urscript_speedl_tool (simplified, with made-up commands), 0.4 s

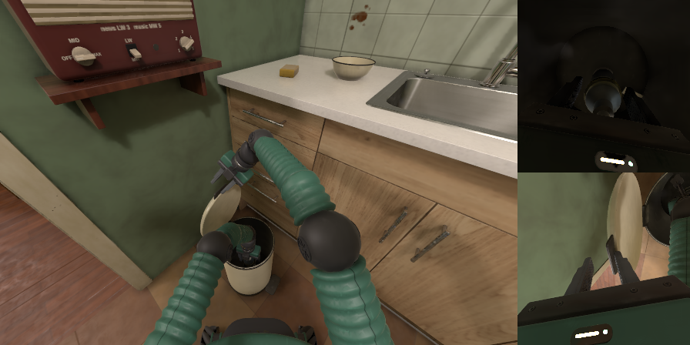R -144 490 485, -58 80 14, 69 58 -44, 40. L -49 997 432, 0 100 0, 96 0 -30, 78. Base. Head 0 41. Camera 1119, 0 66 75, 100 0 0

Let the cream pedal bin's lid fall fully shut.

right: speedl(in_tool([0.000, 0.000, 0.000, 0.00, 0.00, 0.00]), a=5)
right: rq_move(162)
left: speedl(in_tool([-0.002, -0.001, -0.174, 0.00, 0.00, 0.00]), a=5)
left: rq_move(74)
set_base([0.000, 0.000, 0.000])
set_head([0.00, 0.00])
